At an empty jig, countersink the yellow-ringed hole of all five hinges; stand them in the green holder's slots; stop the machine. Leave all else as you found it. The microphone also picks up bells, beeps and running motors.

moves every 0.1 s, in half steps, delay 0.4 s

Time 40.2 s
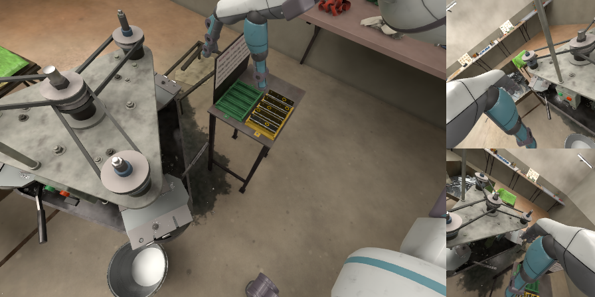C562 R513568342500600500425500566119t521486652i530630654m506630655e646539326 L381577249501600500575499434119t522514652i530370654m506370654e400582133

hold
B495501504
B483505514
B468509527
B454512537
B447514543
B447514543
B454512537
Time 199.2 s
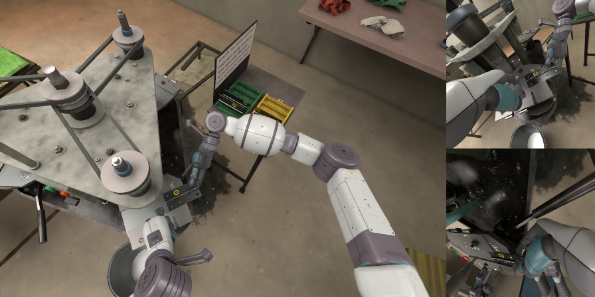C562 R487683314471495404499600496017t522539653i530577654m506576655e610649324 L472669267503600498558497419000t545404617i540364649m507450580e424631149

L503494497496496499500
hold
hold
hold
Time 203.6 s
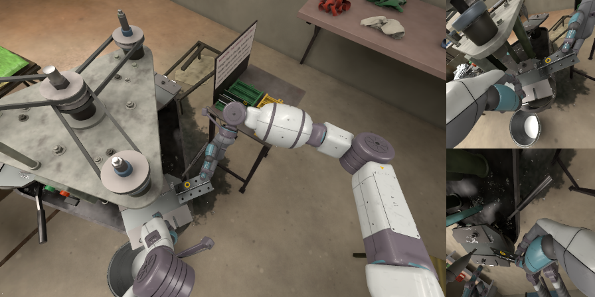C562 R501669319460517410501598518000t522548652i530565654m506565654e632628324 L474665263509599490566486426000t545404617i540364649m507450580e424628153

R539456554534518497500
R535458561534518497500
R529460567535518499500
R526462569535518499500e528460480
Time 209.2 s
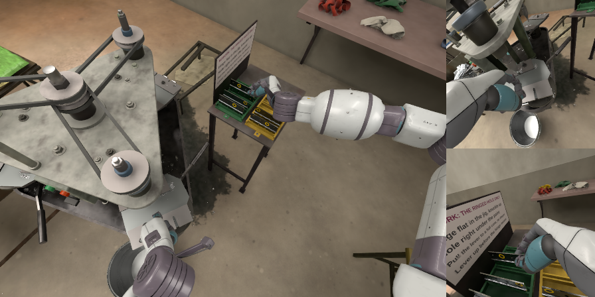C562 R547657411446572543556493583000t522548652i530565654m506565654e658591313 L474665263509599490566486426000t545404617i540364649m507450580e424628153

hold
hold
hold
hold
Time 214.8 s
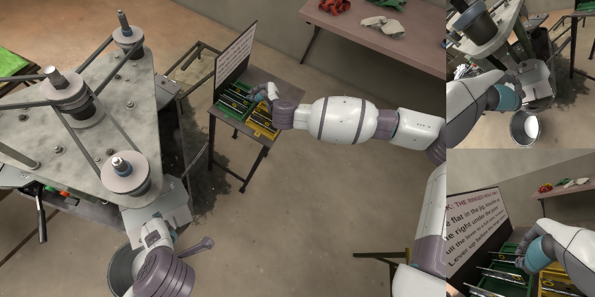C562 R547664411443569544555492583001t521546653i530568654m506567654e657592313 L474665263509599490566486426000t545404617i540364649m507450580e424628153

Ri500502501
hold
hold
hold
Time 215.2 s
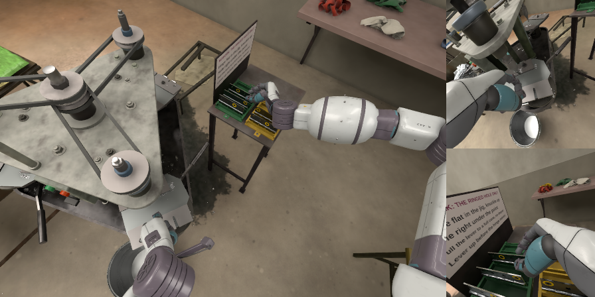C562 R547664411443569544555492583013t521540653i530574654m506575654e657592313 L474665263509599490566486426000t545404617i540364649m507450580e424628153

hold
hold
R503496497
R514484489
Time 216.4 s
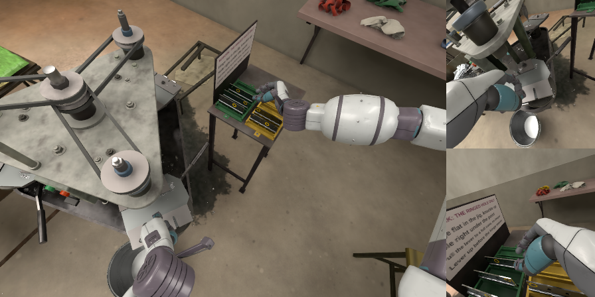C562 R556656403443569545555492583014t521540654i530575655m506575654e664578305 L474665264509599490566486426000t545404617i540364649m507450580e424628153

R560510421494500497500e558494434
R550512428494500497500e551498441
R541508439496500496500e543502449
R530506456e530502462
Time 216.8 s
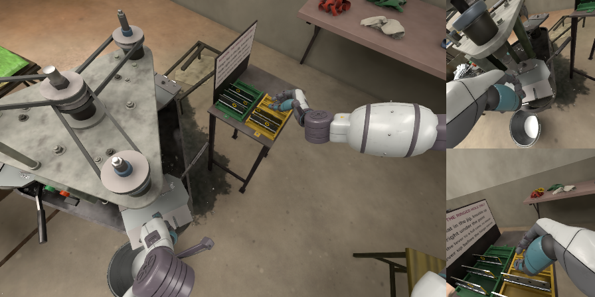C562 R571654389444570544555492583014t521540654i530575655m506575654e675569292 L474665263509599490566486426000t545404617i540364649m507450580e424628153

R519506473e516496476
R507504487e506494489
Re504496496
hold
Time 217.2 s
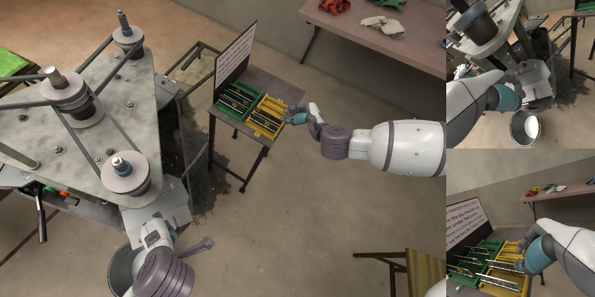C562 R581656376446572543556493583014t521540654i530575655m506575654e684569282 L474665263509599490566486426000t545404617i540364649m507450580e424628153

hold
hold
hold
hold
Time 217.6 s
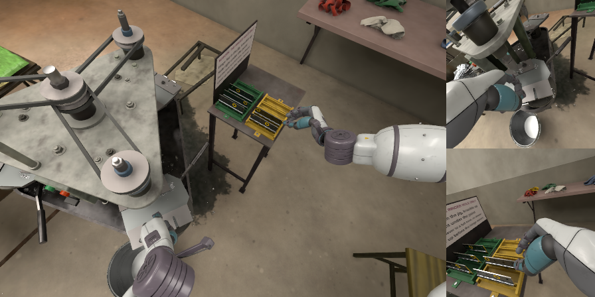C562 R581656374446573542555493583014t521540654i530575655m506575654e684568280 L474665263509599490566486426000t545404617i540364649m507450580e424628153

hold
hold
hold
hold
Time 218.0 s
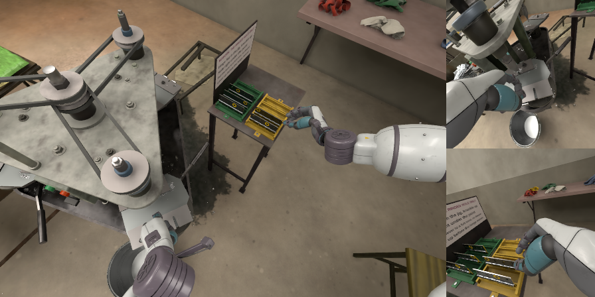C562 R581656374446573542555493583014t521540654i530575655m506575654e684568280 L474665263509599490566486426000t545404617i540364649m507450580e424628153

hold
hold
hold
hold
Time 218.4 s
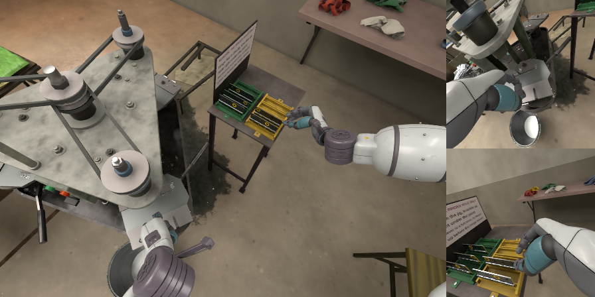C562 R581656374446573542555493583014t521540654i530575655m506575654e684568280 L474665263509599490566486426000t545404617i540364649m507450580e424628153

hold
hold
hold
R493510507
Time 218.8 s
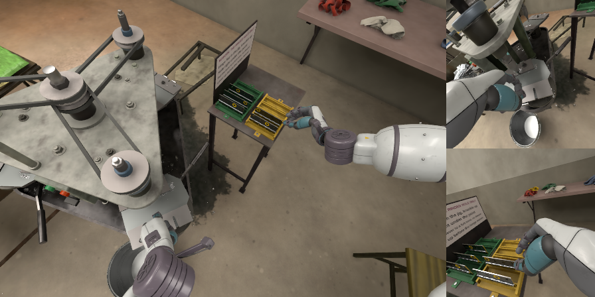C562 R581656374446573542555493583014t521540654i530575655m506575654e684568280 L474665263509599490566486426000t545404617i540364649m507450580e424628153

R483522514497500500500
R479530518
R477530517
R482526515
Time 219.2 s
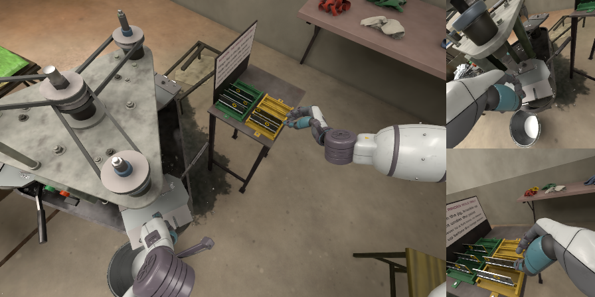C562 R581657375446573542555493583014t521540654i530575655m506575654e684569281 L474665263509599490566486426000t545404617i540364649m507450580e424628153

R482524513
R489514508
hold
hold
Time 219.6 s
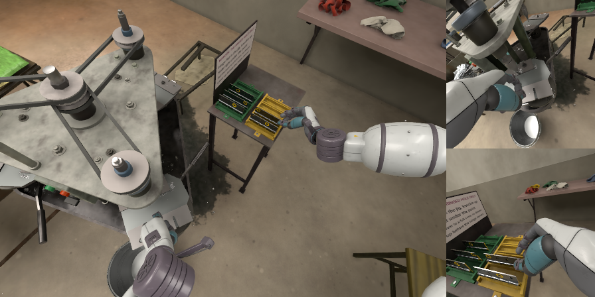C562 R577663378446573541555494583014t521540654i530575655m506575654e681573287 L474665263509599490566486426000t545404617i540364649m507450580e424628153

hold
hold
hold
hold
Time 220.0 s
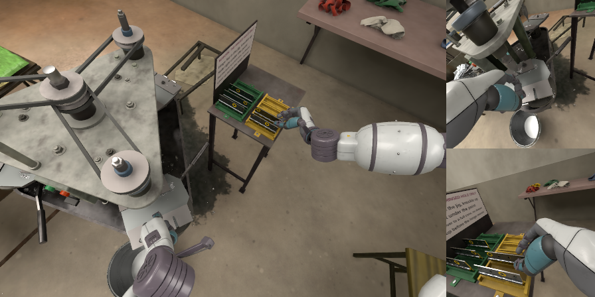C562 R575665379446573541555494583014t521540654i530575655m506575654e680575289 L474665263509599490566486426000t545404617i540364649m507450580e424628153

hold
Rt500504500i500497500m500499501
Rt500507500i500494500m500496501
Ri500494500
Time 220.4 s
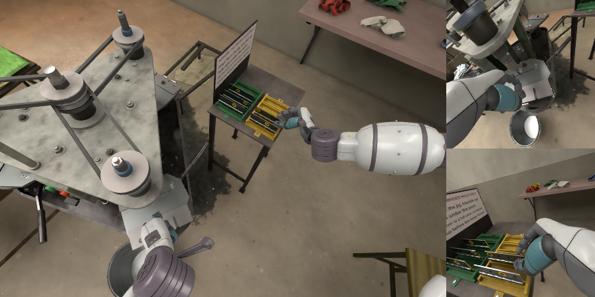C562 R575665379446573541555494583014t521540654i530575655m506575654e680575289 L474665263509599490566486426000t545404617i540364649m507450580e424628153

Rt500506500i500494500m500494500
Rt500506499i500494499m500494499
Rt500503499m500494499
Rt500505498m500499499
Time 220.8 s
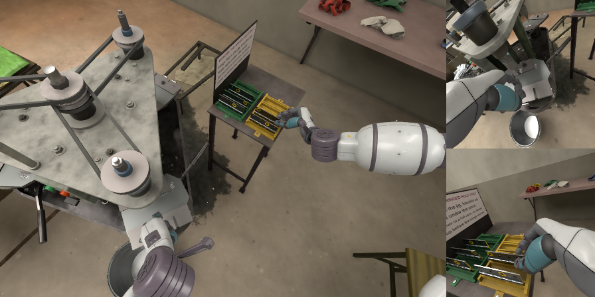C562 R575665379446573541555494583005t521546654i530570655m506572655e680575289 L474665263509599490566486426000t545404617i540364649m507450580e424628153

Rt501513496i499492497m500498499
Rt502520493i499487495m500496498
Rt502521492i499486494m500495497
Ri499485494m500495497
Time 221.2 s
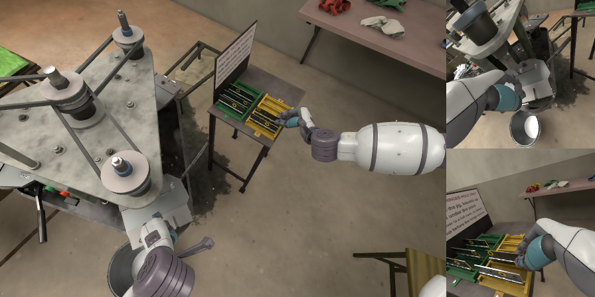C562 R575665379446573541555494583000t521548654i530567655m506567654e680575289 L474665263509599490566486426000t545404617i540364649m507450580e424628153

hold
hold
hold
hold
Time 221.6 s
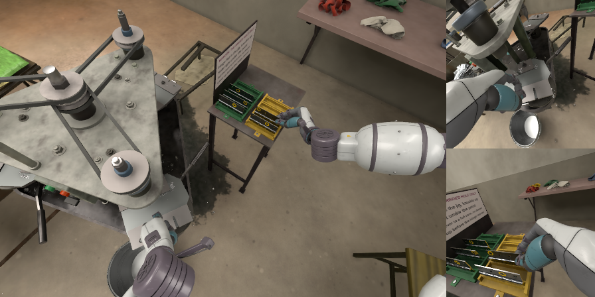C562 R575665379446573541555494583000t521550653i530566655m506567654e680575289 L474665263509599490566486426000t545404617i540364649m507450580e424628153

hold
R500496500
R501480499
R501458499
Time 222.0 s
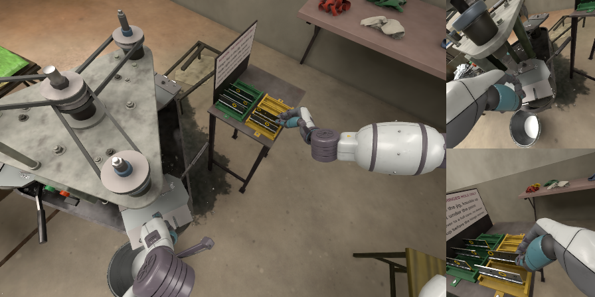C562 R575665379446573541555494583000t521550653i529567655m505567654e680575289 L474665263509599490566486426000t545404617i540364649m507450580e424628153

R507430496
R510410493
R511396489
R507398479496496501500
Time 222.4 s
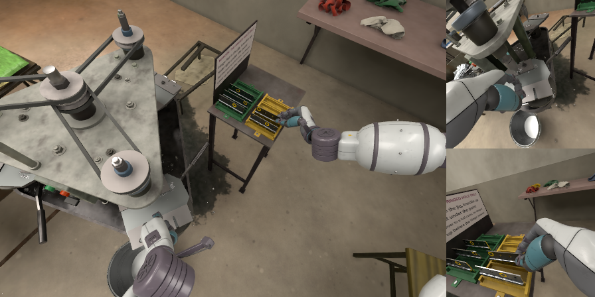C562 R575661379446573541555494583000t521550653i529567655m505567654e680573288 L474665264509599490566486426000t545404617i540364649m507450580e424628153

R490422456486492503500
R472454432473486504500
R454486425467484504500
R445504430466482505500
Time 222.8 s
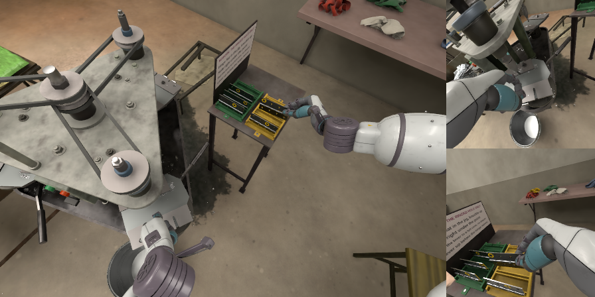C562 R577642377446574540555495583000t521550653i529566655m505567653e684564278 L474665263509599490566486426000t545404617i540364649m507450580e424628153

R440516439465482507500
R437520447462482507500
R434524453463482505500
R432526457463482505500
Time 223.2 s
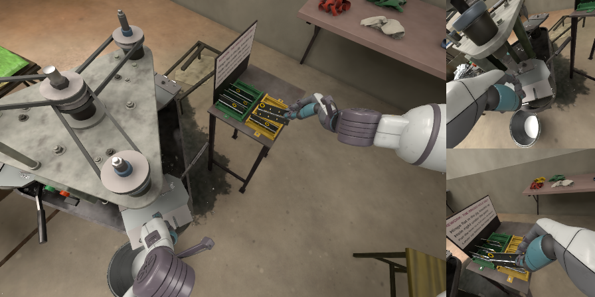C562 R569637362441578520547513587000t521550653i529566655m505567653e682554273 L474665263509599490566486426000t545404617i540364649m507450580e424628153

R431526458463482505500
R431526461465482507500
R430526460465482507500
R431528458465482507500
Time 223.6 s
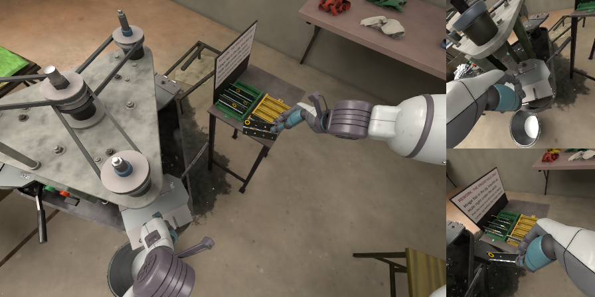C562 R556641351437578493536537586000t521550653i529566655m505567653e677553280 L474665263509599490566486426000t545404617i540364649m507450580e424628153

R431526458463482505500e473578569
R431528458463482505500
R430526460465482507500
R431528458465482507500
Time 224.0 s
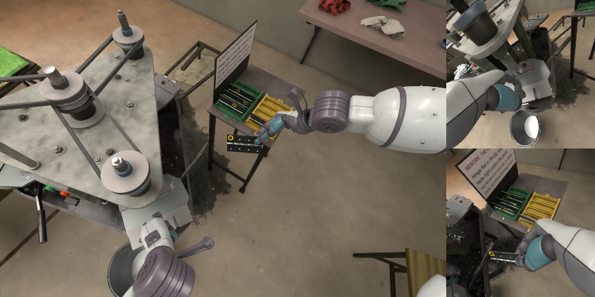C562 R542646341437570467524558577000t521550653i529566655m505567653e672564292 L474665263509599490566486426000t545404617i540364649m507450580e424628153

R430530460465482507500
R431532461463484505500
R432534466465484504500
R434534470466482505500
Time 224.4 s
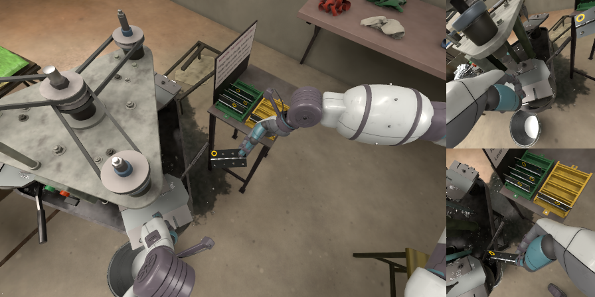C562 R528652332440557443513577563000t521550653i529566655m505567653e664580306 L474665264509599490566486426000t545404617i540364649m507450580e424628153

R435538471465482507500
R437540473465484507500
R438542477465484507500
R439544481465484507500
